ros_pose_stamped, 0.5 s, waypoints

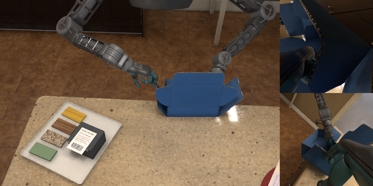R 465 -48 136, 9 17 -98, -8 98 16, 52, tips 15 13 124, 24 80 125, 6 81 125, -10 40 66. L 493 267 51, 83 30 -47, -28 95 11, 0, tips 14 -40 123, 23 -54 125, 6 -50 125, -10 -43 56. Base. Camera 1453 26 1150, -67 -7 -74, -8 100 -2
right_pose: {position: {x: 0.4645, y: -0.0478, z: 0.1363}, orientation: {x: -0.037, y: 0.995, z: 0.085, w: 0.048}}
right_gripper: {position: 0.0524}
right_thumb: {thumb_x: 0.0149, thumb_y: 0.0131, thumb_z: 0.1241}
right_index: {index_x: 0.0238, index_y: 0.0801, index_z: 0.1252}
right_middle: {middle_x: 0.0061, middle_y: 0.0807, middle_z: 0.1252}
right_ring: {ring_x: -0.0100, ring_y: 0.0402, ring_z: 0.0658}
left_pose: {position: {x: 0.4925, y: 0.2675, z: 0.0510}, orientation: {x: -0.094, y: 0.852, z: 0.121, w: 0.501}}
left_gripper: {position: 0.0000}
left_thumb: {thumb_x: 0.0143, thumb_y: -0.0404, thumb_z: 0.1231}
left_index: {index_x: 0.0230, index_y: -0.0541, index_z: 0.1249}
left_middle: {middle_x: 0.0061, middle_y: -0.0502, middle_z: 0.1253}
left_ring: {ring_x: -0.0102, ring_y: -0.0433, ring_z: 0.0560}
base: {forward: 0.0000, left: 0.0000, turn_left: 0.000}

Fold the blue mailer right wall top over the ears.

right_pose: {position: {x: 0.4713, y: 0.0373, z: 0.1166}, orientation: {x: -0.051, y: 0.981, z: 0.147, w: 0.118}}
right_gripper: {position: 0.0537}
right_thumb: {thumb_x: 0.0150, thumb_y: 0.0131, thumb_z: 0.1241}
right_middle: {middle_x: 0.0067, middle_y: 0.0830, middle_z: 0.1259}
right_ring: {ring_x: -0.0100, ring_y: 0.0406, ring_z: 0.0662}
left_pose: {position: {x: 0.4899, y: 0.2673, z: 0.0456}, orientation: {x: -0.093, y: 0.854, z: 0.121, w: 0.498}}
left_thumb: {thumb_x: 0.0198, thumb_y: -0.0767, thumb_z: 0.1019}
left_index: {index_x: 0.0192, index_y: -0.0354, index_z: 0.1153}
left_middle: {middle_x: 0.0042, middle_y: -0.0299, middle_z: 0.1112}
left_ring: {ring_x: -0.0102, ring_y: -0.0429, ring_z: 0.0560}
base: {forward: -0.0001, left: 0.0000, turn_left: 0.000}
